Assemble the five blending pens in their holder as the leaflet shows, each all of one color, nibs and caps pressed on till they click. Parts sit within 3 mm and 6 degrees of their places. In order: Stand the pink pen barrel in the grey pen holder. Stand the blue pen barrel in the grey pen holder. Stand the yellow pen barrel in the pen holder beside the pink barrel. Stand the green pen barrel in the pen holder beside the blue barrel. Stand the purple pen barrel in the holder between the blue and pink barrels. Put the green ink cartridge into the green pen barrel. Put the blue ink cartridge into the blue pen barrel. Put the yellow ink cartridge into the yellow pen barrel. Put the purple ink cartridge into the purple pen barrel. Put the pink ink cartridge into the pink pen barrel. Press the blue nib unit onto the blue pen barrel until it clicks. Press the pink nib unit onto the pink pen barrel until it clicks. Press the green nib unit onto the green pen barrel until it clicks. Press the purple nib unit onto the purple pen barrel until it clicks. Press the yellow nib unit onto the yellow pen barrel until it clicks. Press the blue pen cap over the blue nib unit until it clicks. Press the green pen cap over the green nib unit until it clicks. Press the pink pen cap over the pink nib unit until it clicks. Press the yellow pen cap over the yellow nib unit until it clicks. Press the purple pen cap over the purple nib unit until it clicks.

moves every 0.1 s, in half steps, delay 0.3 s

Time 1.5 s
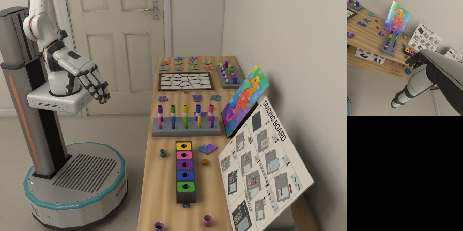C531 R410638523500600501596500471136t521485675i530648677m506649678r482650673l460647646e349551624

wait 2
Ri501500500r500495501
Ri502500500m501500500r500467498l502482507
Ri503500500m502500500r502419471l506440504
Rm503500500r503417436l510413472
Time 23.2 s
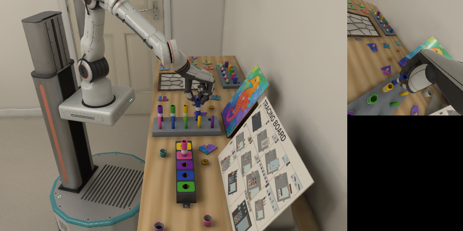C531 R520657545504600503586495550011t522549676i534581678m509582678r486558585l470558576e419555582

R481452406500514500500
R480472396501518503500r500502498
R480486393499520502500
R480496388500520500500
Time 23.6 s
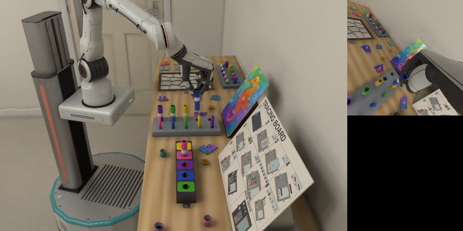C531 R517640531505600502590495543011t522549676i534581678m509582678r486559581l469559573e416554582

R478498392498520499500r499502499
R478500392497520501500
R479500390497520501500
R481502391497520501500
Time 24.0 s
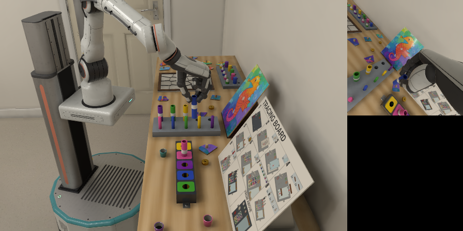C531 R513637508504600503595495530011t522549676i534581678m509582678r486560580l469559572e418557573

R481502391497520501500
R480504393496520500500
R480512393497518498500
R480526396497516498500
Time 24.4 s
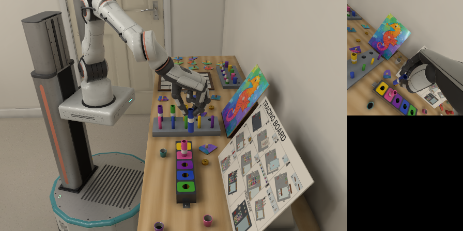C531 R509637484504600502599496516011t522549676i534581678m509582678r485561579l469559572e421562562

R483542407497512501500
R486556428497508501500
R490560451
R495548478497502498500
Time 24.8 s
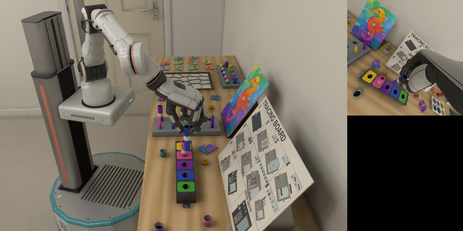C531 R505641461504600501600496503011t522549676i534581678m509582678r485561579l469559572e424571549

R499530494
R499514502
R501506503
hold
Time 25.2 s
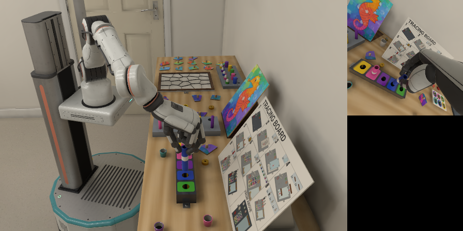C531 R503653452505600501600495500011t522549676i534581678m509582678r485561579l469559572e425579540

R499498502
hold
hold
hold
hold
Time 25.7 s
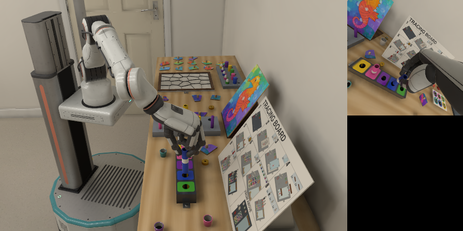C531 R503654451505600500600495500011t522549676i534581678m509582678r485561579l469559572e425579540

hold
R499496506
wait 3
R499498502
R501502503501500503500
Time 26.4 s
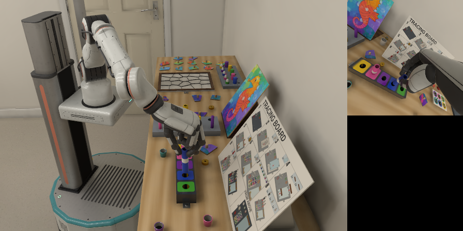C531 R503654452505600500600495500011t522549676i534581678m509582678r485561579l469559572e425578540

R501508503
R502510504501500503500
R501508503503500502500
R501508503502500501500
R498510503
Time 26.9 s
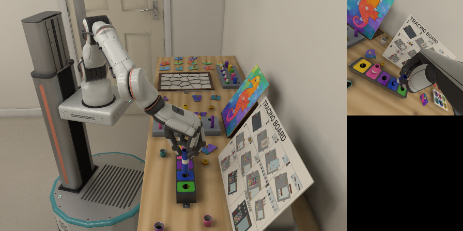C531 R504656452503600500600497500011t522549676i534581678m509582678r485561579l469559572e426579540

R498508503
R498508503
R499508502
R499508502
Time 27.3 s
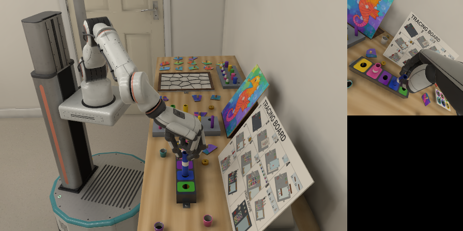C531 R504658452502600501600498500011t522549676i534581678m509582678r485561579l469559572e426580539

R499508502
R498508503
R500508504
R500510504
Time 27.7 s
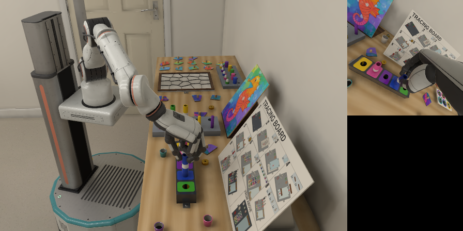C531 R504661452502600501600498500011t522549676i534581678m509582678r485561579l469559572e426580539

R499510502
R499510502
R499508502
R498508503
